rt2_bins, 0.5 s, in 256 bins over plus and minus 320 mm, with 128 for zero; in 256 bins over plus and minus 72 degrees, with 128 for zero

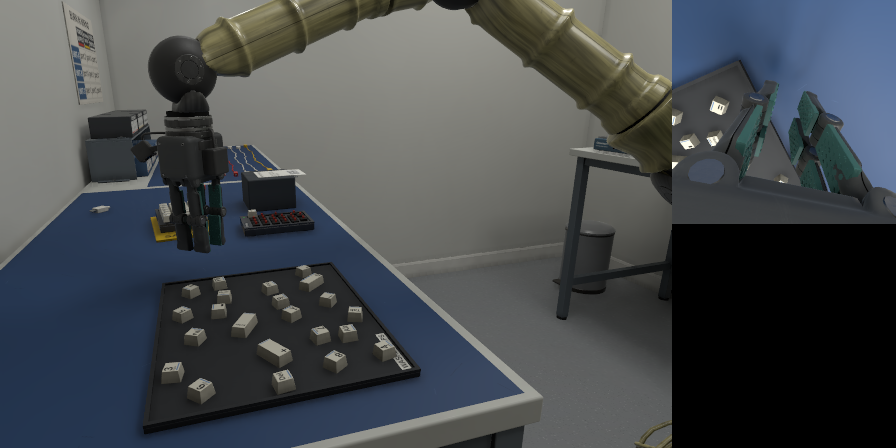R 871 -115 924, 0 0 -100, -34 -94 0, 24. Camera 652 521 1129, 3 -96 -28, -100 -3 -1

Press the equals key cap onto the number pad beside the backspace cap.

0 130 154 121 127 128 111 201
